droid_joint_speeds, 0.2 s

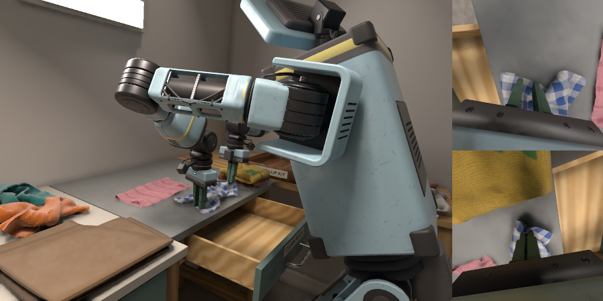R joints 103 36 -95 113 80 -77 -10, 428 -110 870, -1 11 -99, -100 5 1, 2. L joints 120 24 -121 113 85 -61 -18, 408 99 834, 0 0 -100, 96 -27 0, 20. Torso joints 436. Base. Camera -157 792 1192, 55 -81 -19, -82 -57 7

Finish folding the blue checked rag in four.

[0.00, 0.00, 0.00, 0.00, 0.00, 0.00, 0.00, 0.97, 0.01, 0.10, -0.03, 0.10, -0.06, 0.01, 0.15, 0.81, 0.000, 0.000, 0.000, 0.00]
